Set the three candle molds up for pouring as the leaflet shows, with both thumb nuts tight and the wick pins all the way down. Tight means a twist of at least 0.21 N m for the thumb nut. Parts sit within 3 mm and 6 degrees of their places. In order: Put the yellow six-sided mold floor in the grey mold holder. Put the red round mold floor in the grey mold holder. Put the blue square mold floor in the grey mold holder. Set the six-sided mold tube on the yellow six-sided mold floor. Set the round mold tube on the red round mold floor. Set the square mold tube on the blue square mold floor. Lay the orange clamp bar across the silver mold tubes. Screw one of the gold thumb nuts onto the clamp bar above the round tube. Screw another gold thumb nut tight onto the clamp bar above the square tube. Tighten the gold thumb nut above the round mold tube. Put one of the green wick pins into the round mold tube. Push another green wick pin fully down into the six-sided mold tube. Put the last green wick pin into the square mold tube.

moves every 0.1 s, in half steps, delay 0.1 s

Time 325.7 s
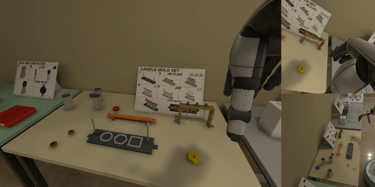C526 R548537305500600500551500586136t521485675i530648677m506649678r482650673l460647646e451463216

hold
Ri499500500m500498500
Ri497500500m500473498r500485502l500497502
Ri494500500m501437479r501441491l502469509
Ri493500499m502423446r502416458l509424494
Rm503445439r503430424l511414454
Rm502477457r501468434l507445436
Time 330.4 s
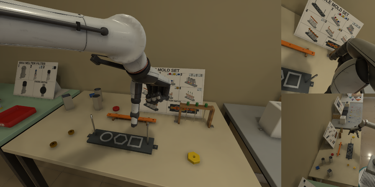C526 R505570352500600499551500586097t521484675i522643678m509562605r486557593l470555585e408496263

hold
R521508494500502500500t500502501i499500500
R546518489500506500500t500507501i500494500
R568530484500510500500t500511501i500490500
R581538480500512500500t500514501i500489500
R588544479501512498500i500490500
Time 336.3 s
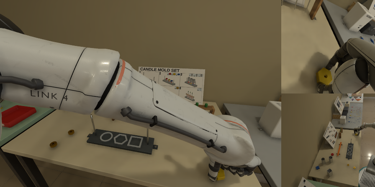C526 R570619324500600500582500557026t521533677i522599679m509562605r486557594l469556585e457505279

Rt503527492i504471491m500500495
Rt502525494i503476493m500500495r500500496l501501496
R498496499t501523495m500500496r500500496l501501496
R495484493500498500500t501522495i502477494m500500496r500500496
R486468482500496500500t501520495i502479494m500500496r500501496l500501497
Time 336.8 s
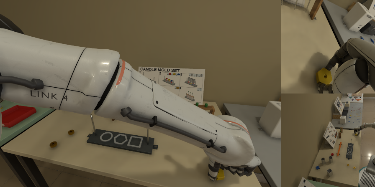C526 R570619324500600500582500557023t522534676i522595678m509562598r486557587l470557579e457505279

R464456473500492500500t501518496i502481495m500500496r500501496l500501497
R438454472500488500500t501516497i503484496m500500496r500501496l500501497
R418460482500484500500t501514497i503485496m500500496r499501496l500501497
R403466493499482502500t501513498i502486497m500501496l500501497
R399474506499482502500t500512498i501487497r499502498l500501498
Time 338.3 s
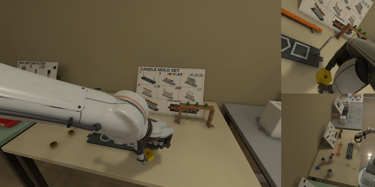C526 R501603334501600500549500587026t521533676i522595678m509564589r486561579l469559572e402497262

R411508559501482503500t501515497i502487497
R420512563501482503500
R424518570501480503500i502486497
R438524577503482504500t501513498i501486497
R454528580503484504500i501487497
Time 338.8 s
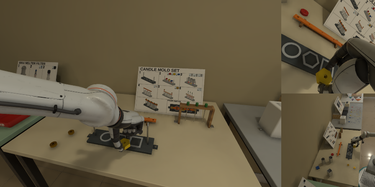C526 R478607352501600499533501594025t521534676i522596678m509564589r486561579l469559572e405497257

R475528570504486502500t500512498
R492522554504490502500t500511498i501489497
R498510530t500509499i501491498
Rt500508499i501492498
hold
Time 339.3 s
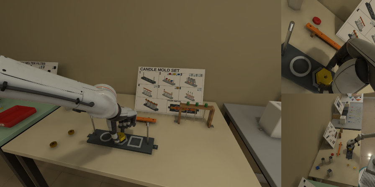C526 R474613366500600499525501597026t521533677i521595678m509564589r486561579l469559572e414496265

Rt500508499i501493499
Rt501507499m500500501
hold
R503500499t501506499i501494499m500499502r500500501l501500501
Rt500504499i501495499m500499503r500499503l501499502
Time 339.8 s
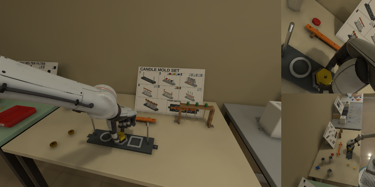C526 R474613366500600500525500597026t521533677i521596678m509564590r486561580l469559572e413496265

Ri500496499m500499504r500498504l501499503
Rt500503499m500499505r500498504l501498504
Rt500505499i500495499m500499505r500499504l501499504
Rt500508499i501492499m500500502r500500501l500500501
R500500500t500512498i501489498m500501498r500501498l500501498
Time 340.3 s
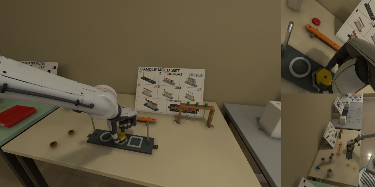C526 R474613366500600500525500597025t521533677i521596678m509562596r486559586l470557578e414496265

R502504501502500501500m500500496r500501496l500501497
R502506501t500508499i501490498m500500496r499501496l501501497
R501508498t500506499i501492498m500501497r499501497l500501498
R501508498t500505499i501494498m500501499r500501499
R500508500t500504499i501496499m500500502r500500502l501499501
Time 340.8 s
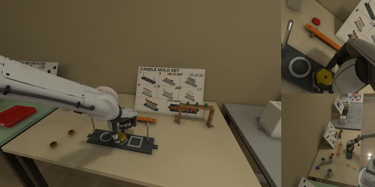C526 R474614366500600501525500597025t521533677i521595678m509563591r485560581l469559574e415496266

R500506500m500499504r500499503l501499503
Rt501508499i501493499r500499503l501499503
R501500498t501513498i501489498m500500501r500500501l501500501
Rt501515497i502487497m500501497r500501498l500501498
Rt501513497r500501496l500501497
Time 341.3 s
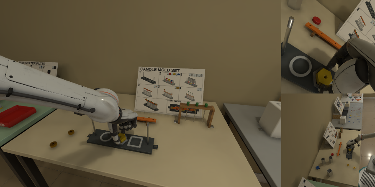C526 R475616366500600501525499597024t521533677i521595678m509562594r486559584l470558576e415496266

Rt501511498i502489498m500501497
Rt501510498i501490498m500501498r500501497l500501498
Rt500505499i500495499m500500499r500501500l500501500
Rt500501500i499500500m500499501r500500501l500500501
R500498500t500499500i500501500
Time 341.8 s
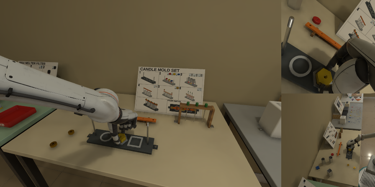C526 R475616366500600501525499597026t521533676i521596678m510564590r486561580l469559573e415496266

Rt500499500i500502500m500500501
Rt500498500i501502500
Rt500498500i500503500
Rt500492500i500509500m500499505r500499503l501498503
Rt501494500m499500508r499500505l501499504
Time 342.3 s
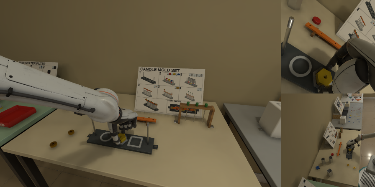C526 R475615366500600501525499597030t521530677i522599678m510563592r486560582l468559574e415496266

Rt501497500m499499510r499499506l502496505
Rt501501500m500500508r500500505l501497505
R498488499t500498500i500504500m500499505r500499503l501498504
R498470499t500492500i500509500m500500503r500500503
R496456513500506500500t500486500i500514500r500500503l501500502
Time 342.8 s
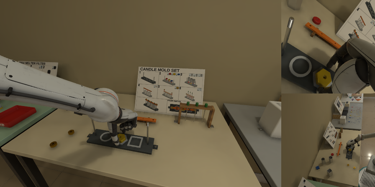C526 R474614366500600501525499597040t521524677i521609678m509562604r486559589l470555582e413496265

R491456536500514500500t500487500i500513500m500500501r500500503l500500502
R486460556500518500500r500499502
R482472565499518502500l500501502
R481478571500518500500r500499501
R479484574501520498500r500499501
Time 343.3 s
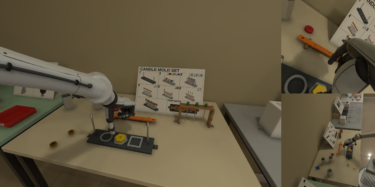C526 R471604379499600500538500592061t521510677i521623678m509562605r486558593l469555584e416496267

R479488574501520498500
R477490578500520500500
R476492586502522501500
R476498591503524499500
R475502592501526498500
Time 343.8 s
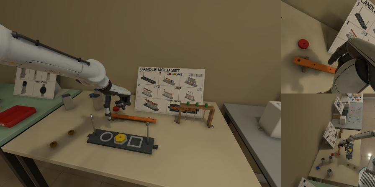C526 R465601402499600499556501583062t521509677i521623678m509562605r486557594l470555585e422497283

R475506592501524498500
R475508592503524499500
R477516589503524499500
R477524584501522498500
R481532566501520498500
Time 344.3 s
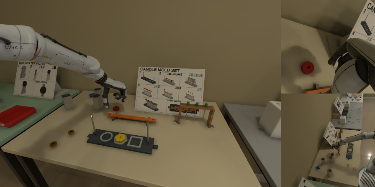C526 R459604427500600499574501568062t521509677i521623678m509562605r486557594l470555585e423505309

R488536543503514499500
R494528522503508499500
R499512506
hold
R503498495502500501500
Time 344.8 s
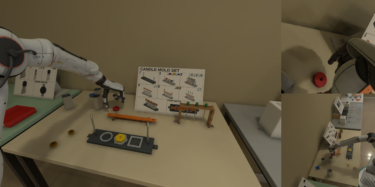C526 R456611437501600499580500560062t521509677i521623678m509562605r486557594l470555585e422509317

R502498496
hold
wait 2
R500496496
hold
hold
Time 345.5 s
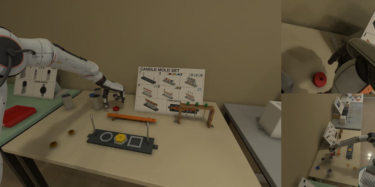C526 R456611436500600500580500560062t521509677i521623678m509562605r486557594l470555585e422509316

hold
R501514498t500506500i500496500
R501530498t500512500i500491500
R501534498t500512500i500490500
R501524498t500511500i500490500
R502514496t500509500i500488500
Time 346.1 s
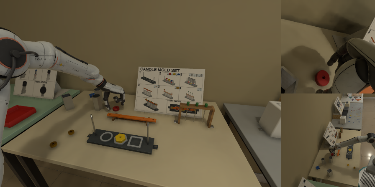C526 R456617436500600499580500560046t522521677i521614678m509562605r486557594l470555585e423510319

R502508496t500509500i500488500
Rt500509500i500487500
Rt500509500i500493500
Rt500503500i500495499
Rt500499500
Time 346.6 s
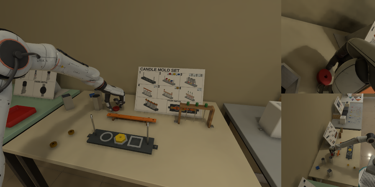C526 R456619436500600500580500560025t521534677i522599679m509562605r486557594l470555585e423511319

Rt501505499i501490498m500500499r500500499l501500498
Rt501515497i501484497m500500496r500500496l501500496
Rt502524494i503476494m500500495
Rt502525494m500500495r500500496l501501496
R499494497t501520495i502481495m500500495r500500496l501501496
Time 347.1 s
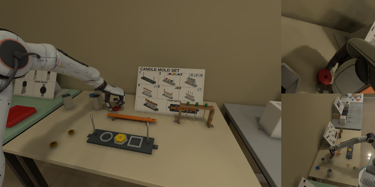C526 R456619436500600500580500560023t522534676i522595678m509562601r486557590l470556581e423511319

R499478493500496500500t501516497i502484496m500500496r500501496
R501460485500492500500t501514497i501486497m500500496r500501496l500501497
R502450459500486500500t501512497i501488497m500500496r500501496l500501497
R502452432500480500500t501510498i501490498m500500496r500501496l500501497
R502460414500474500500t501508498i501491498m500500496r500501496l500501497
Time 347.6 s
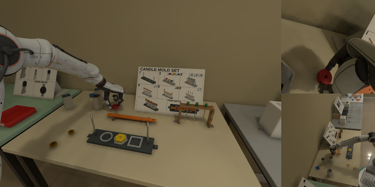C526 R456611430501600499574500567023t521534676i521595678m509562594r486558584l470557576e423504307

R500470404499472502500t501508499i501492499m500501497l500501497
R503480399499472502500r499502498l500501498
R503486399499472502500m500502498l500501499
R501492398497472501500t500507499i501492498r499502499
R500496400497474501500t500505499i501494498m500501501r500501500l501500501
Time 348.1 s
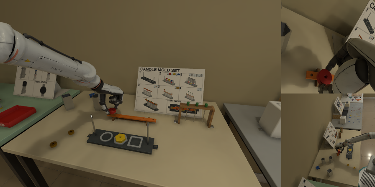C526 R456605404501600501554499584025t521534677i521596679m509563589r486560580l469559573e420496279

R501500402496474503500t500504500i501496499m500499503r500500502l501499502
R502504410498474504500m500499505r500499504l501498503
R500512418499476502500t501508499i501494499m500499504l501499503
R500518422497478501500i501493498m500500501r499500500l501500500
R500524431497480501500t501506499i501494499m500500499r500501499
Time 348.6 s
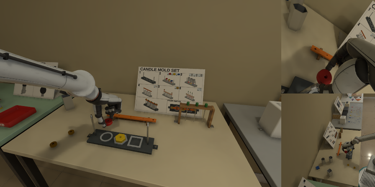C526 R456606379502600501533499595024t521534677i521596678m509563594r486559584l469558576e413496259

R501530452497484501500t500504499r500500499l500500499
R502532470496490503500t500506499
R502520487
R502504496499498502500t501506499
Rt501505499i500495499m500500501l501500501
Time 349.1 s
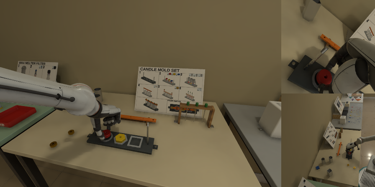C526 R456613370501600500523500597025t521533677i522596678m509563593r486559583l469558575e411497258

Rr500500501
Rm500500502
R500500500r500500501l501500501
Rt501506499
R500502500
R500502500i501494499
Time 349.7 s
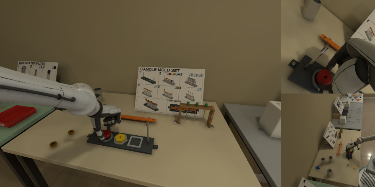C526 R456613370501600500522500597024t521533677i521596678m509562594r486559584l470558576e411497258

Rm500500499r500500499l500500499
Rt500506499
hold
hold
R500502500
R500504500501500498500
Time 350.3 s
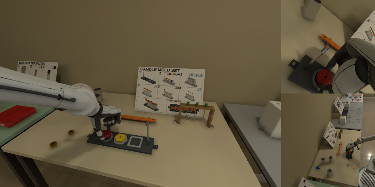C526 R456613370501600500522500597024t521533677i522596678m510562594r486559583l469558575e412496258

R501506498
R499506497
R501508498
R500508500
hold
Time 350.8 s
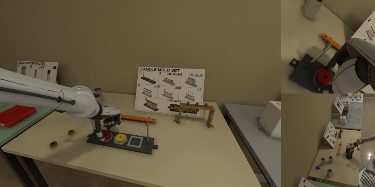C526 R456615370501600500522500597024t521533677i522596678m510562594r486559583l469558575e412496259

R501502498
hold
hold
Rt501504499i500496499
R500498500t500502500i500498500
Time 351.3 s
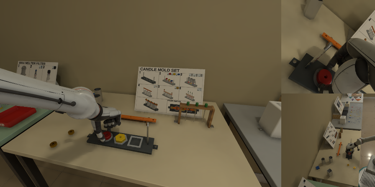C526 R456616370501600500522500597024t521533677i522596678m510562594r486559583l469558575e412496259

Rt500499500i500501500
Rt500499500
Rt500498500i500502500
Rt500498500i500502500
Rt500496500i500505500m500500501r500500501l500500501
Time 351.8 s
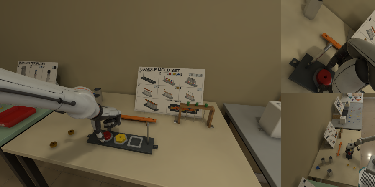C526 R456615370501600500522500597028t521531677i522598679m510562594r486559583l469558575e412496259

Rt500494500i500509500m500499506r500499503l501498503
Rt500496500i500507500m499500508r500500505l501498506
R501498498m499500508r500500505l501499506
Rm500500506r499501504l500500505
Rm500500503r500500503
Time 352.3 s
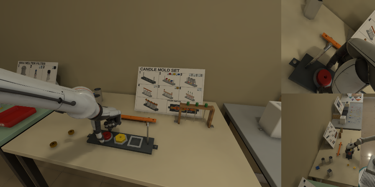C526 R456615370501600500522500597037t521526677i522607679m509562603r486559589l470556582e412496259

Rm500500502r500500503l500500502
Rr500499502
R502490501t500496500i500504500m500500501
R502476505t500490500i500510500r500499501
R501464521501498498500t500485500i500515500r500499501
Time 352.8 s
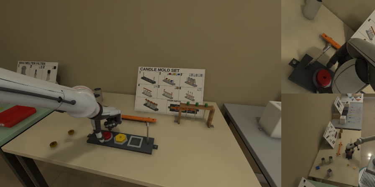C526 R456613371501600500522500597043t521522677i522611679m509562605r486558593l469556584e412496258

R500462547501494498500t501487500i500512500r500499501
R495460569499490497500
R487456581500486496500t500497500
R478450585502486496500
R472450584502486496500
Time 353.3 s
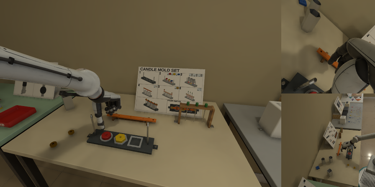C526 R454601389505600500513500599062t521509677i521623679m509562605r486557593l469556584e417496268

R467452586502486496500
R463454584504486497500
R461456584504486497500
R459456584504486495500
R456458585504486495500
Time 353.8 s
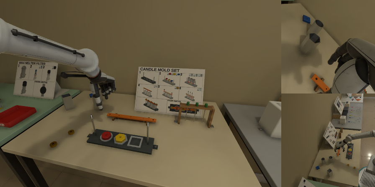C526 R444589413509600501499499600062t521509677i521623679m509562605r486557593l469556584e421497283

R455460583504488497500
R452462584504486497500
R451466581504486497500
R451470583504486497500
R449472582504486497500
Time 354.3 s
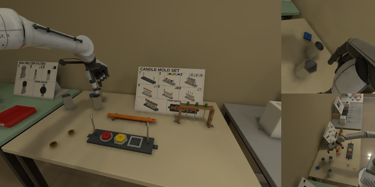C526 R431580437513599503486499599062t521509677i522623679m509562605r486557593l469556584e421502302

R449476582504486497500
R446480583504486495500
R445488585504486497500
R443494584504486497500
R447502581505486498500
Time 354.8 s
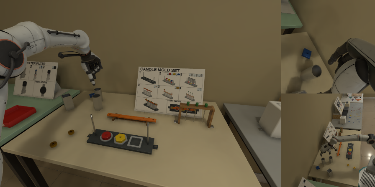C526 R417576461516599504473500596062t521509677i522623679m509562605r486557593l469556584e418514324

R446510578506486496500
R451522572504488497500
R456534563504488497500
R462544555504488497500
R465558549504488497500
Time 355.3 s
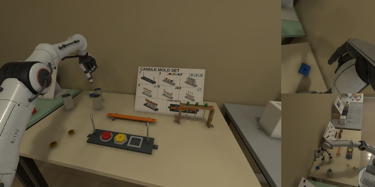C526 R404583481519598508462500593062t521509677i522623679m509562605r486557593l469556584e414537345

R469576545504488497500
R479588534504486497500
R485592522504486497500
R492578512504490497500
R497562505503492499500
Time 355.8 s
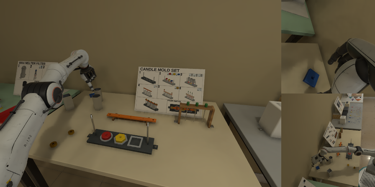C526 R398606489522597511452501588062t521509677i522623679m509562605r486557593l469556584e412553352

R502534501
R503510499
R501496498
hold
hold
